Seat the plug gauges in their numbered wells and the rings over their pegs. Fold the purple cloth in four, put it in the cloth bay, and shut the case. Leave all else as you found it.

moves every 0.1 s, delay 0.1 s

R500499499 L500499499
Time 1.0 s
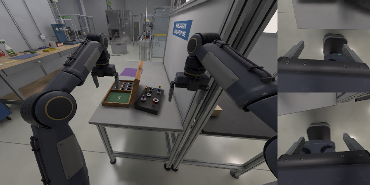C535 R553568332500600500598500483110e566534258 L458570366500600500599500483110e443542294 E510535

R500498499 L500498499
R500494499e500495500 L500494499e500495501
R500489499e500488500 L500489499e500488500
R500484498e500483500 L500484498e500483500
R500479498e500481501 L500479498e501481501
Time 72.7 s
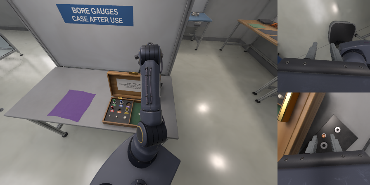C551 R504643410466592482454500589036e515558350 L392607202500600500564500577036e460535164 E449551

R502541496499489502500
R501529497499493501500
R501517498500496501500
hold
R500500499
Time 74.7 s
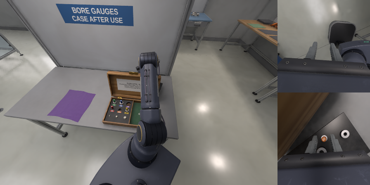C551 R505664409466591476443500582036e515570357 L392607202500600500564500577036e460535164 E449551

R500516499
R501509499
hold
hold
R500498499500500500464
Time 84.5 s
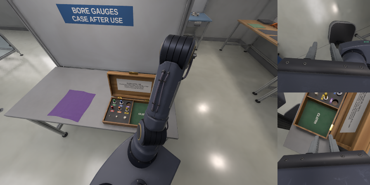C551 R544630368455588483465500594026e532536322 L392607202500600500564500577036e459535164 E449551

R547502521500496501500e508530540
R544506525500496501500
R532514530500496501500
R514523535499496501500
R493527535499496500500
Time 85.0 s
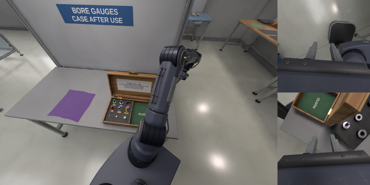C551 R565636384455586478456500590036e539558345 L392607202500600500564500577036e459535164 E449551

R475528531500496500500
R462525524501496501500
R457524519500497501500
R456522516500497501500
R457522513500496501500e480509510
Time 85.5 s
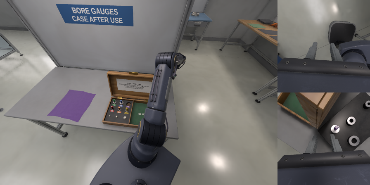C551 R547651397455585474450500586036e534567353 L392607202500600500564500577036e459535164 E449551

R466518508e482508508
R476514505500499500500
R488508502
R496503500
hold
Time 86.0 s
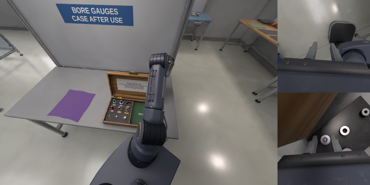C551 R536657400456585472448500585036e528569356 L392607202500600500564500577036e460535164 E449551

R500499499
hold
R500503499
R499510500501499500500
R498517501
R498522501
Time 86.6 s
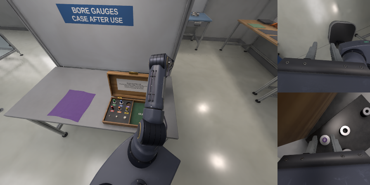C551 R535662401456585473447499585036e529572357 L392607202500600500564500577036e460535164 E449551

R499522500
R500518499
R501511499
hold
R500500499
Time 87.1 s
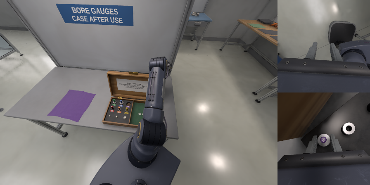C551 R535670401456585473447500585036e529577360 L392607202500600500564500577036e460535164 E449551

R499499499500500500464
hold
hold
hold
hold
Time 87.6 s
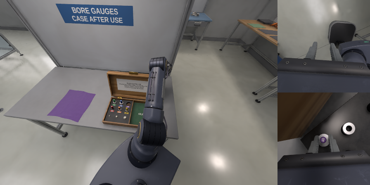C551 R535670401456585473447500585016e529577360 L392607202500600500564500577036e460535164 E449551

hold
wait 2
R506493495
R514488490
R525488483500503500500
R534491475500506500500
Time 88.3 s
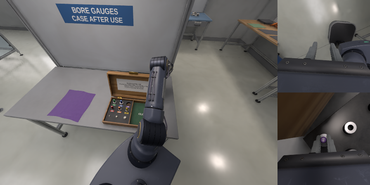C551 R539668398456585473447500585016e532574358 L392607202500600500564500577036e460535164 E449551

R540493470500509500500e516487490
R540496467500510500500e516490491
R538498465500511500500
R537499463500511500500
R532497459500511500500
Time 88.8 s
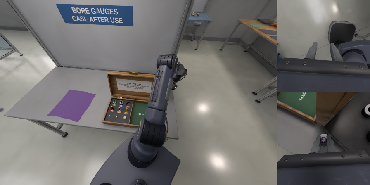C551 R560666381451585482464499593016e542568352 L392607202500600500564500577036e459535164 E449551

R523495457499511500500
R504491457499511500500e507475479
R483487461500510500500e498466475
R465485472500510500500
R454486484500510500500
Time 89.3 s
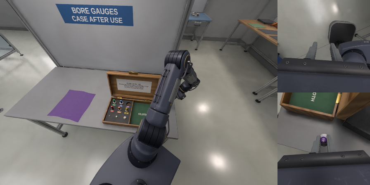C551 R562663360449585492484499599016e543553340 L392607202500600500564500577036e459535164 E449551

R450487493499510500500
R448487498499511501500
R448489501500511501500
R448491503500510500500
R447493505500510500500
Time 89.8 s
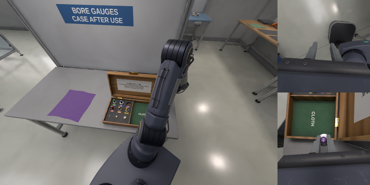C551 R534657357448585502505500600016e534539327 L392607202500600500564500577036e459535164 E449551

R447495506500511501500
R448497507500511501500
R449499508500511500500
R450502509500511500500
R449505510500511501500
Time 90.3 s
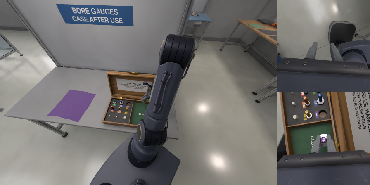C551 R505656362450586513525500597016e530535321 L392607202500600500564500577036e460535164 E449551

R452511510501510501500
R453517510501510501500e482512524
R464525508500509500500e480518531
R474531506500507500500e477523534
R486528504e478522528
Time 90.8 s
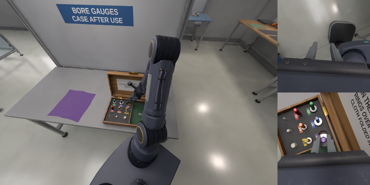C551 R481666367453585522543500590016e520543335 L392607202500600500564500577036e460535164 E449551

R494521502
R498510501
hold
hold
R501499500
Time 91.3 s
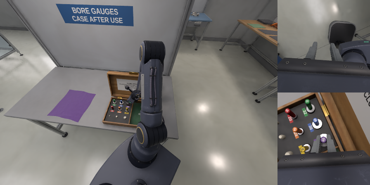C551 R478674368453585523545500590016e516548341 L392607202500600500564500577036e460535164 E449551

R500501500
R500503499
R500504499
R500504499
R501504499e489504503
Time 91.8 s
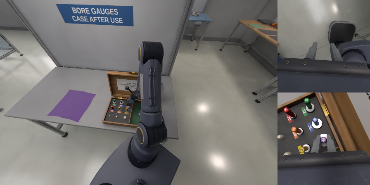C551 R478676368453585523544500590016e514549343 L392607202500600500564500577036e460535164 E449551

R501504499e487504502
R500504499e489504502
R500504499e491504503
R501504499e490504503
R501504500e490505503
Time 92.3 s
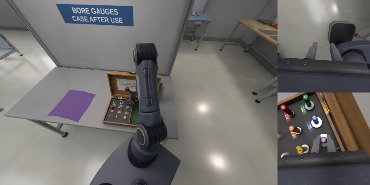C551 R478680368453585523544500590016e507552344 L392607202500600500564500577036e460535164 E449551

R500504500e491505502
R501504499e491505502
hold
R501499499
hold
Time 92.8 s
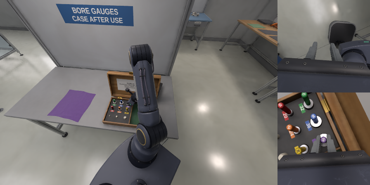C551 R478681368453585523544500590016e504553345 L392607202500600500564500577036e460535164 E449551

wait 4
R500499499500500500510
hold
hold
hold
R501498500
R501491500500501500500
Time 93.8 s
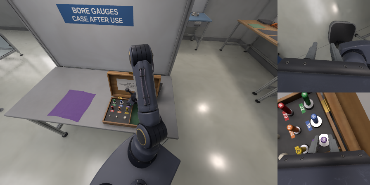C551 R478681368453585523544500590026e504553345 L392607202500600500564500577036e460535164 E449551

R501481500500501499500
R502468500499501498500
R503459500498501498500
R505458501498501497500
R506462503499502497500
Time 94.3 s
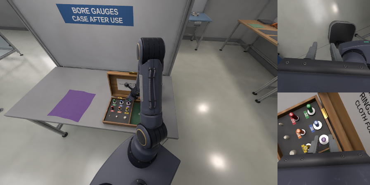C551 R479663368457587522546500589026e515539330 L392607202500600500564500577036e460535165 E449551

R506462504499502497500
R508460504498502496500
R510459505497502496500
R513456508497502496500e518488467
R516454510497503495500
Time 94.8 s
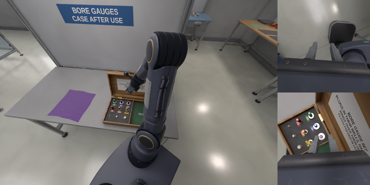C551 R484641372463590521549500587026e523529310 L392607202500600500564500577036e460535165 E449551

R519454512496503495500
R524457515496503495500
R528459519497503494500
R530463522497503494540
R532470525497503495540
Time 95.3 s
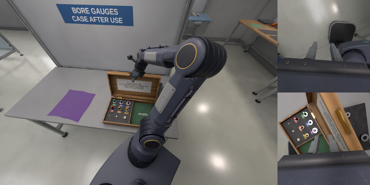C551 R497618381473595518554500584026e540531304 L392607202500600500564500577036e459535165 E449551

R534476529497503495540
R534488531497502495540
R534497533497502496540
R534509535497502496533
R534519534497502496500
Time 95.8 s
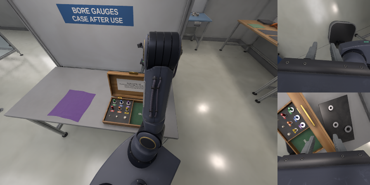C551 R514612397481597514558500581058e518530313 L392607202500600500564500577036e460535164 E449551

R532527532497503496500
R528532528498503496500e485530544
R525537526498503495500
R522539525498503495500
R519541523497503496500
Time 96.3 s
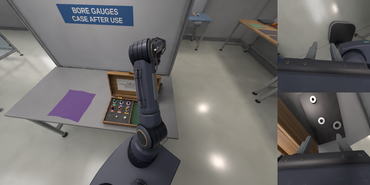C551 R531632414490599507562500579070e506550342 L392607202500600500564500577036e460535164 E449551

R517542521497503496500
R515544518498503496500
R513544516498503496500
R511544514498503495500e500540523
R508543512498503496500e499539519
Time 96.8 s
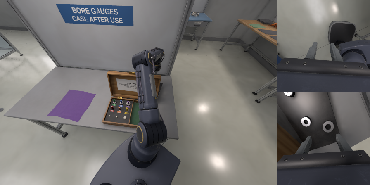C551 R538656425498600501566501575070e508571358 L392607202500600500564500577036e460535164 E449551

R505534507499502497500
R502522503
R501512500
hold
hold
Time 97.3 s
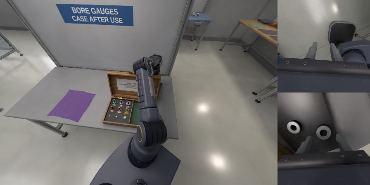C551 R540668427500600500567500574070e508580361 L392607202500600500564500577036e460535164 E449551

hold
R500505499
R499512500500499500500
R499517500
R500519500
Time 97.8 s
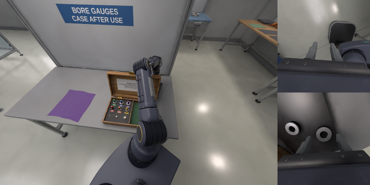C551 R539673427500600500567500575070e508583362 L392607202500600500564500577036e460535164 E449551

R500517499
R500512499
R500506499
hold
hold
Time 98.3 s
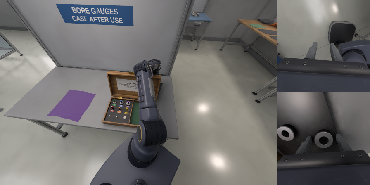C551 R539679427500600500567500575070e509586364 L392607202500600500564500577036e460535164 E449551

R501499498500500501460
R501499499500500500460
R501498499500500500460
hold
R500499499500500500460
R500499499500500500490
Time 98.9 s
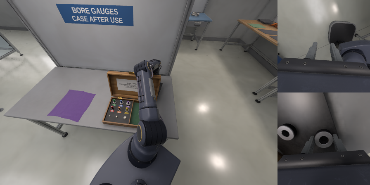C551 R540679427500600500566500575051e509586364 L392607202500600500564500577036e460535164 E449551

R500499499500500500490
R500499499500500500490
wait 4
R505492496
R512485493
R523480487
R532479480e508480493
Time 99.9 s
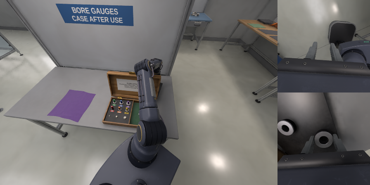C551 R545674424500600500566500575051e511582362 L392607202500600500564500577036e460535164 E449551

R538480473
R538483470
R536485467500499500500
R533487463
R528488458e509477487
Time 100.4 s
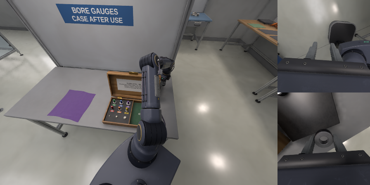C551 R565666407500600500566500575051e519569357 L392607202500600500564500577036e459535164 E449551

R522489455e505477486
R512490453
R502492451
R490495450
R480497452500499500500
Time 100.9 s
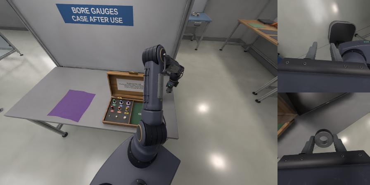C551 R570662384500600500566500575051e520557349 L392607202500600500564500577036e459535164 E449551

R472498457e490474476
R466499461
R462501466
R460502469
R458502471
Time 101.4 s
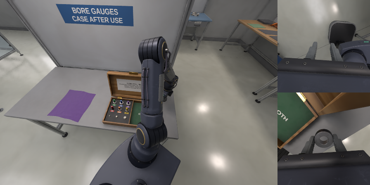C551 R550663361500600501565499576051e515541332 L392607202500600500564500577036e460535164 E449551

R457503473e485488480 L500500499
R455504475499499500500e482491483
R454504477e482493485
R453504479e480495486
R454505481500500501500e478497488
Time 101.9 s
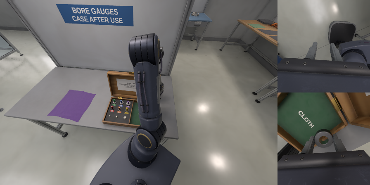C551 R525666348501600500565500576051e505536323 L392607202500600500564500577036e460535164 E449551

R453506481e475499489
R452506481500499501500e473501488
R452506483
R452507485
R451509485
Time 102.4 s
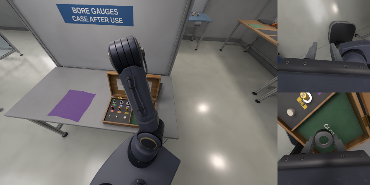C551 R499670339500600500564500577051e489537317 L392607202500600500564500577036e460535164 E449551

R453510487
R455512488
R459513489
R472513493e477513496
R484511497
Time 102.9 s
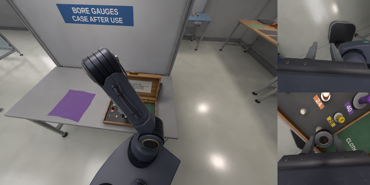C551 R476677333500600500564500577051e472543311 L392607202500600500564500577036e460535165 E449551

R493506499
hold
hold
hold
hold
hold
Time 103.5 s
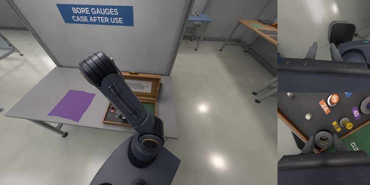C551 R474679333500600500564500577051e470545312 L392607202500600500564500577036e460535165 E449551

R502499501
hold
hold
hold
R501500499
R501501499
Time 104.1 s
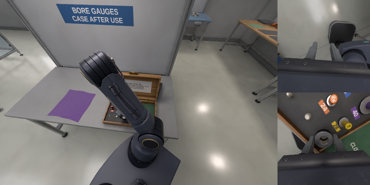C551 R475679333500600500564500577051e471545313 L392607202500600500564500577036e460535165 E449551

R501503500
R501504500
R501503500
R501503499500499500500
R501503499
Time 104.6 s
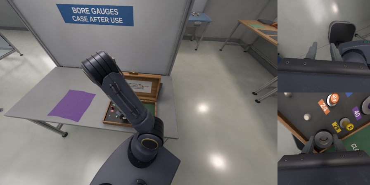C551 R475681333500600500563500577051e471546316 L392607202500600500564500577036e460535164 E449551

R501504500
R501504500
R501504500
R501503500
R501503500
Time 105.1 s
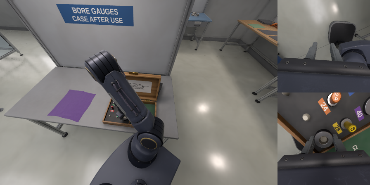C551 R475684333500600500563500577051e471548319 L392607202500600500564500577036e460535165 E449551

R500503500
hold
R501499500
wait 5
R500500500500500500511
hold
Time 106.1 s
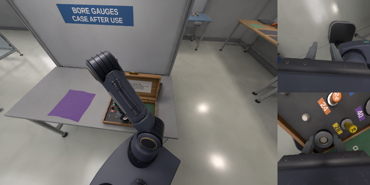C551 R475684333500600500563500577051e471549321 L392607202500600500564500577036e460535165 E449551

hold
hold
R502494500
R502485500501499501500
R502473501501497501500
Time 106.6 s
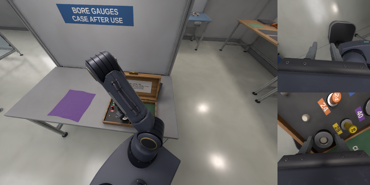C551 R475683333500600500563500578062e472546317 L392607202500600500564500577036e460535164 E449551

R504460503501495501500
R505452506501493501500
R508450510501491501500e524475456
R511450514501490502500e530478463
R513451517501489502500e534481472
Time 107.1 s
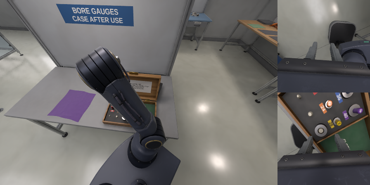C551 R477662336497600502554500584062e479535298 L392607202500600500564500577036e460535165 E449551

R516454522502489502500e534485481
R519457525502490502500
R522459528501490502500
R523462531501489501500
R524466534501489502500
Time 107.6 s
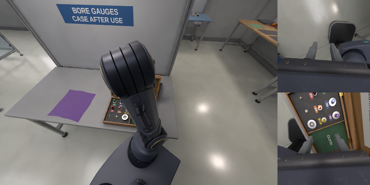C551 R487635350491600503535500594062e502526289 L392607202500600500564500577036e460535165 E449551

R525469536501490502500
R526472538501490502500
R527475539501489502500
R526480537500490502500e531505527
R522485532500492502500e524506524
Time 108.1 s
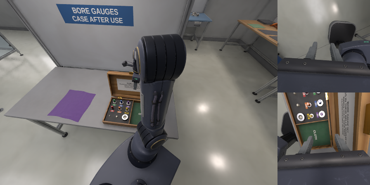C551 R500619370486599502515500599062e519527301 L392607202500600500564500577036e460535165 E449551

R519488528501493502500e507505520
R518490528501493501500e487505520
R519492530501493501500e477508525
R520494531500493502500e477512530
R521497534500493502500e479516537
